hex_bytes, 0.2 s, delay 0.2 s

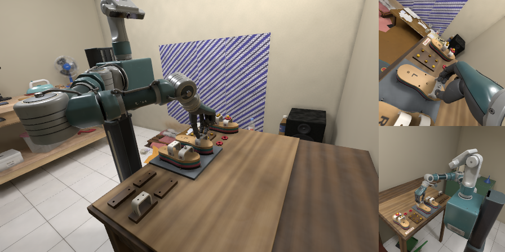R 18 294 618, 3 100 0, 56 -1 83, 21, tips 15 27 124, 24 63 124, 6 64 125, -10 40 66, -22 39 60. Base. Camera 390, -3 39 92, 100 9 0

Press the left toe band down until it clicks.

7ED802770800800800AE38007E58017FB82A8018038247FF800800800800800800800800800
